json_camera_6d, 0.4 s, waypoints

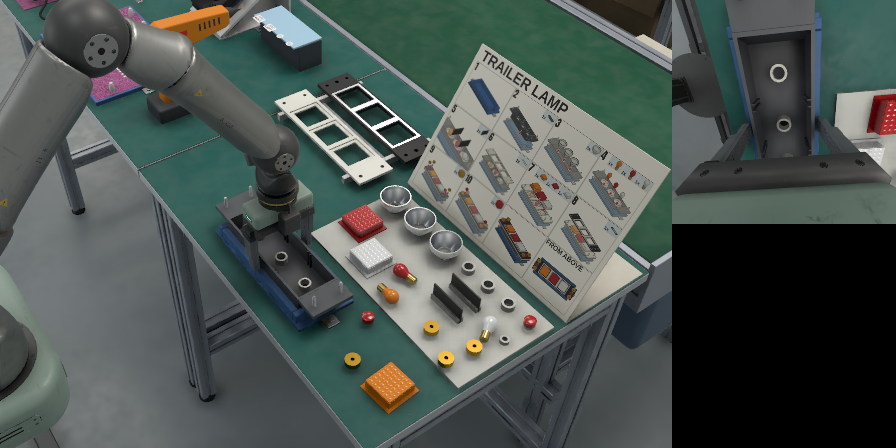R -96 44 1441, -1 71 70, 82 -40 41, 95. Base. Camera 1089, 1 -71 -70
{"arm": {"position": [-0.096, 0.044, 1.441], "rotation": [-0.576, -0.577, 0.579, 0.817, -0.401, 0.413], "gripper": 0.095}, "base": [0.000, 0.000, 0.000]}

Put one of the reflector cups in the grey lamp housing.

{"arm": {"position": [-0.095, 0.022, 1.420], "rotation": [-0.570, -0.582, 0.579, 0.821, -0.401, 0.405], "gripper": 0.095}, "base": [0.000, 0.000, 0.000]}
